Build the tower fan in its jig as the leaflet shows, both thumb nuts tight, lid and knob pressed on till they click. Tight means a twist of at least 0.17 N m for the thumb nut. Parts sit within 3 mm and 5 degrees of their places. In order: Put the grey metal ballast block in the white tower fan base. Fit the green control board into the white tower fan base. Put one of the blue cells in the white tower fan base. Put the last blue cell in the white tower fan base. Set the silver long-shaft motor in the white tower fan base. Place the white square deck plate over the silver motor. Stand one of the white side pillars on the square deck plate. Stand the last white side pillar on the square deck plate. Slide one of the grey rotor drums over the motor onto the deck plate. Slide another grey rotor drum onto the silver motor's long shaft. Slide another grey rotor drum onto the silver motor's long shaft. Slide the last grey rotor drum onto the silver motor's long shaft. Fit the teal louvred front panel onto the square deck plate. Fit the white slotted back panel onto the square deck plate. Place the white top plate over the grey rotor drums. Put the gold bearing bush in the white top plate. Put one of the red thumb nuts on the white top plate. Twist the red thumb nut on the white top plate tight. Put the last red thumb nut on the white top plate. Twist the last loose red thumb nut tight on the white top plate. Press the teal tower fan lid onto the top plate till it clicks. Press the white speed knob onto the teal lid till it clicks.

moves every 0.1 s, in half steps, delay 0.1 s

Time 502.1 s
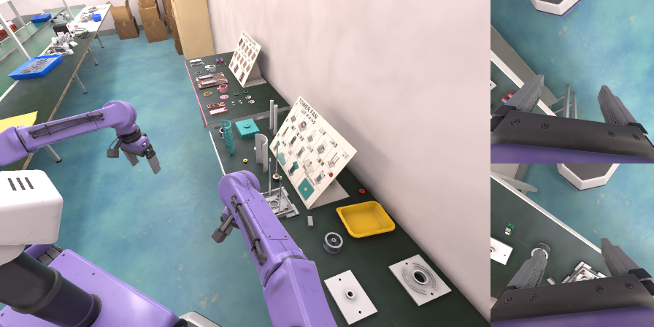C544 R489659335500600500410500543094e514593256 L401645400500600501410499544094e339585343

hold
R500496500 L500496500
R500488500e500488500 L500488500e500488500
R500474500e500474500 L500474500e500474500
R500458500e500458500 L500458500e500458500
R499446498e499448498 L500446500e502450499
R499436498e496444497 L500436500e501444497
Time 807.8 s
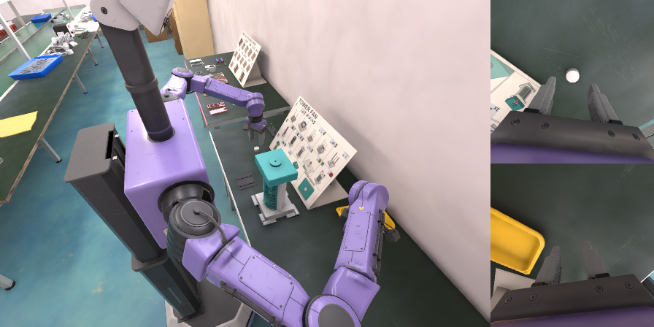C544 R569682342500600500439500421038e524621271 L502691485500600500425500566056e423612501

L496538497
L496554497e508520498
L497558499
L499552498
L500540500
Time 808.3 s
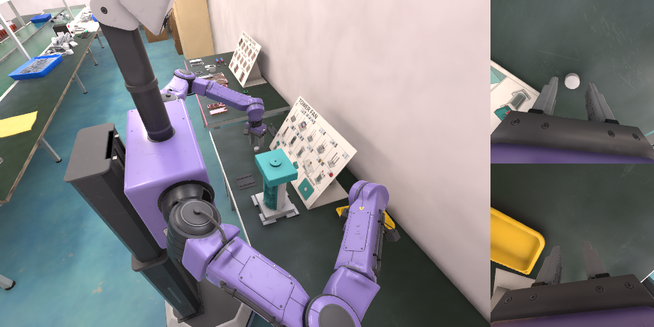C544 R569682342500600500439500421038e524621271 L501698485500600500425500566049e424614501

L499524498
hold
hold
hold
L500500500500500500460
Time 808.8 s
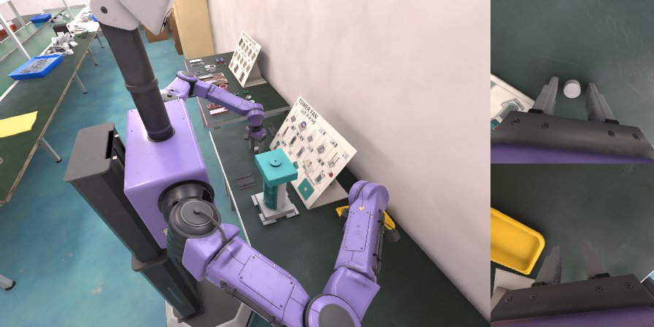C544 R569682342500600499439500421038e524621271 L501704484500600500425500566049e425616501

L501500502500500500460
L501500502500500500460
L500500500500500500473
hold
hold
L502470487500492500500
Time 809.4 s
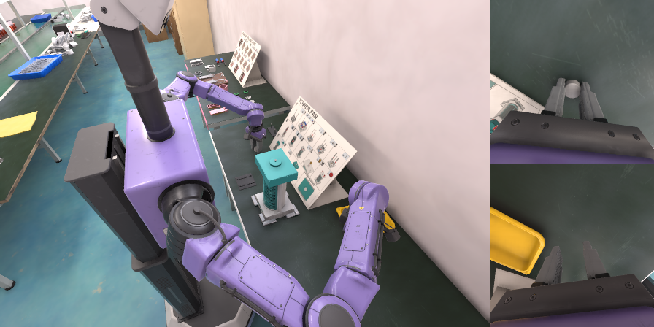C544 R569682342500600499439500421038e524621271 L501704484500600500425500566027e425616501

L505440470500482500500
L510414443500466500500
L513404421501456502500
L514402407499446503500
L516400401499444503500
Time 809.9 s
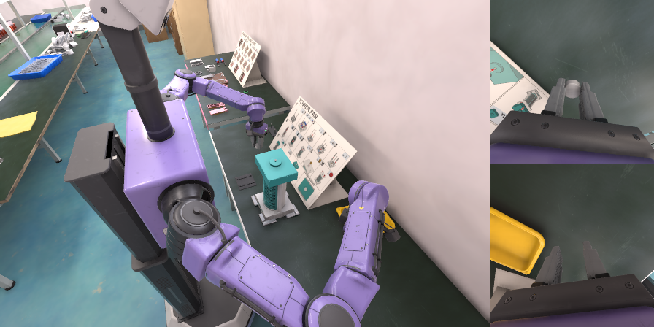C544 R569682342500600499439500421038e524621271 L503688473500600500411500546027e426613501

L515400399498442501500
L515400399500442500500
L515400399500442500500e562494492
L517400399501444502500e574490490
L517402400499444503500e582488484
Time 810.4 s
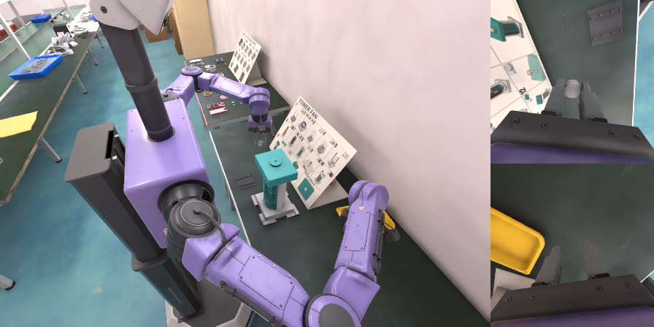C544 R569682342500600499439500421038e524620272 L506667452501600500400501506027e438610500

L517402400498444501500
L516400401498442501500
L515400399500442500500
L515402399500442500500
L516404397500442500500
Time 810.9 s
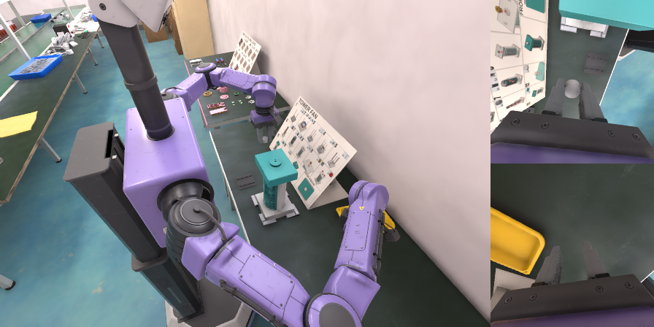C544 R569682342500600499439500421038e524620272 L510648433500600500405500469027e452607496

L517414391500436500500
L517428382500432500500
L520448374500428500500e605494413
L519466373500428500500e599502405
L517482387500436500500
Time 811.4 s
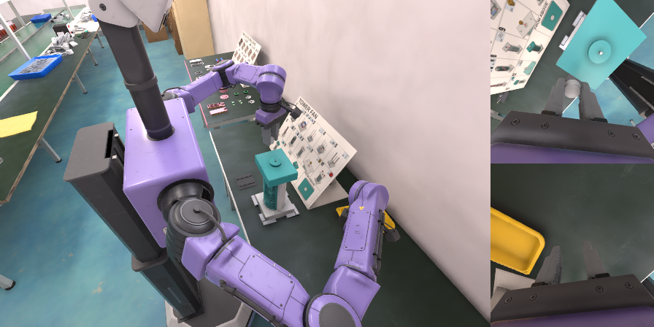C544 R569682342500600499439500421038e524621272 L514632407500600501434500425027e478601479

L514490411500448500500
L508496446499468498500
L503498476497484499500
hold
hold
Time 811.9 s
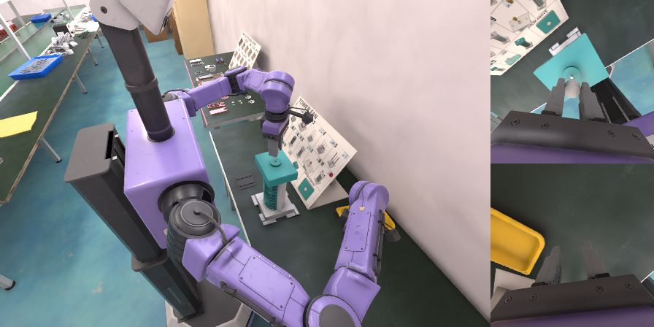C544 R569682342500600500439500421038e524621271 L515630395500600500453500412027e486601469

hold
hold
L502520499
L503538501
L503548501
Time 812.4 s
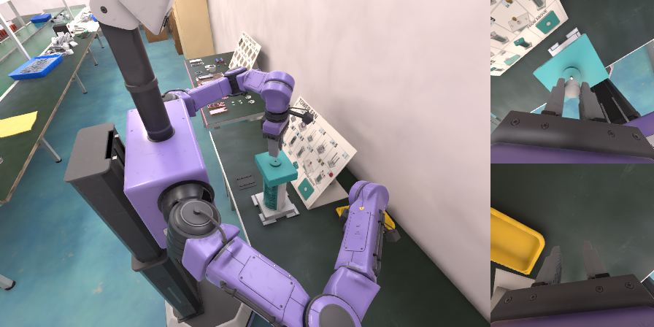C544 R569682342500600500439500421038e524621271 L516632395500600500453500412027e486602469

L503540501
L500530500
L500520500
L500512500
hold
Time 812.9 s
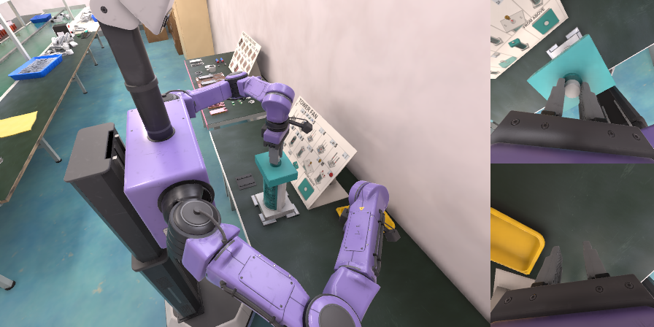C544 R569682342500600500439500421038e524621271 L516639395500600500453500412027e485607470

hold
hold
L500504500
L500508500
L500512500
L500512500
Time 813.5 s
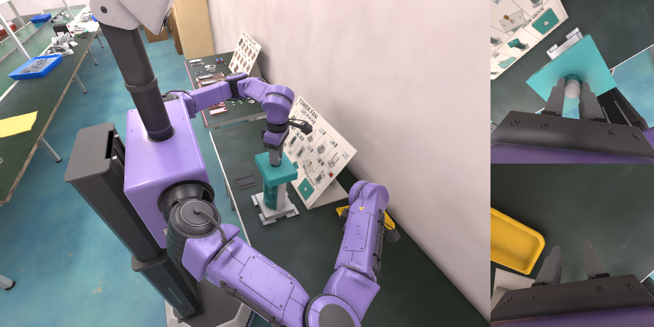C544 R569682342500600500439500421038e524621271 L516640395500600500453500412027e485607470

hold
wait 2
L500502500
L500498500
L500496500
hold
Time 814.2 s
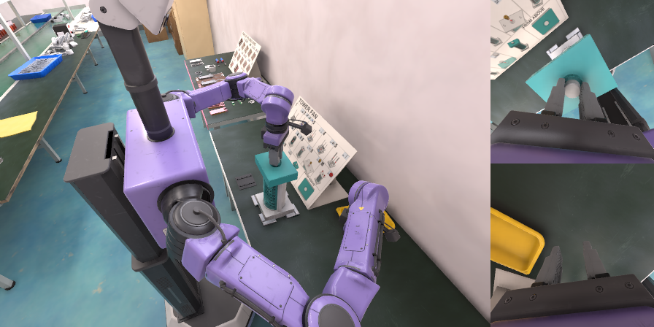C544 R569682342500600500439500421038e524621271 L516640395500600500453500412027e485608470

hold
L500496500500500500516
hold
hold
hold
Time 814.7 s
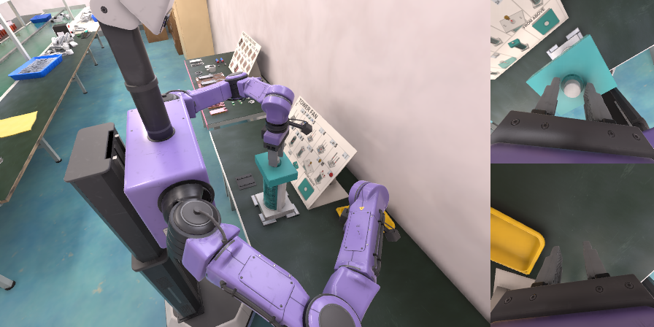C544 R569682342500600500439500421038e524621271 L516640395500600500453500412043e485607470

L500496500
L499478503
L497458508
L488448533
L476452562
L468460589
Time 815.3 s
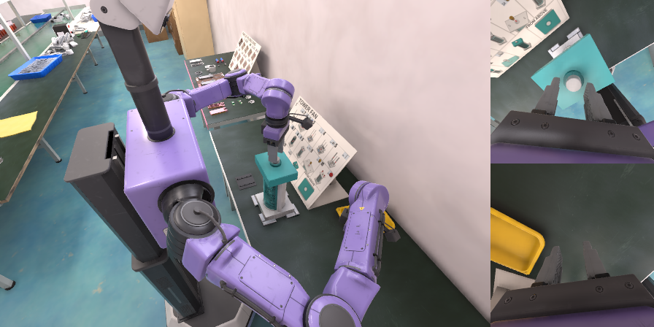C544 R569682342500600500439500421038e524621271 L515634398500600500453500412043e483603473

L463468605
L462470608e419492577
L463474605
L468478589
L476484569
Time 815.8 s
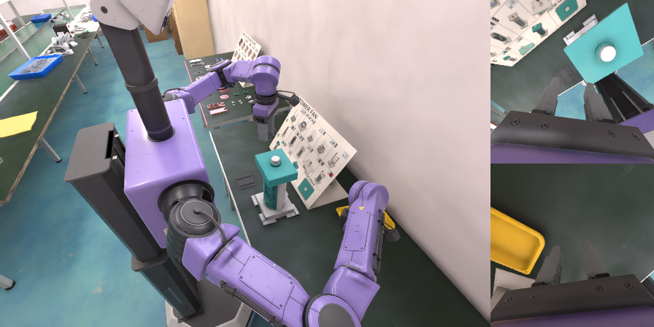C544 R569682342500600500439500421038e524621271 L508627419501600499453500412043e467600488

L484490542
hold
hold
hold
hold
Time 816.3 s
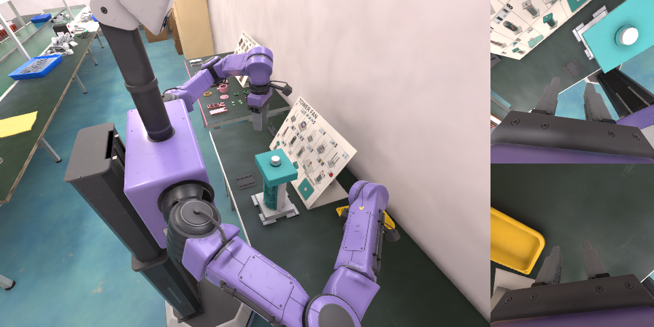C544 R569682342500600500439500421038e524621271 L506625426500600500453500412043e462599491

hold
hold
hold
hold
hold
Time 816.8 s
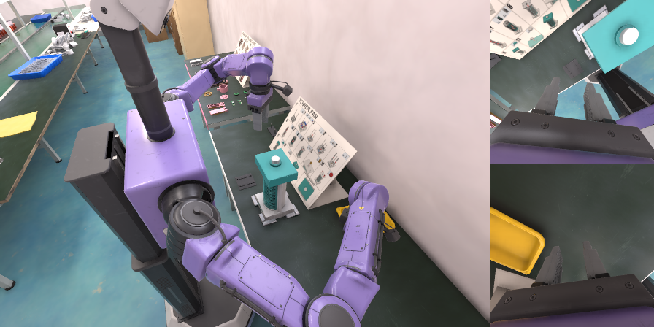C544 R569682342500600499439500421038e524621271 L506625426500600500453500412043e462599491

hold
hold
hold
hold
hold
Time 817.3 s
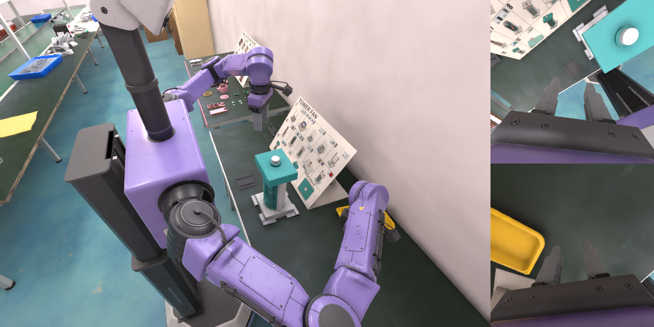C544 R569682342500600500439500421038e524621271 L506625426500600500453500412043e462599491

done
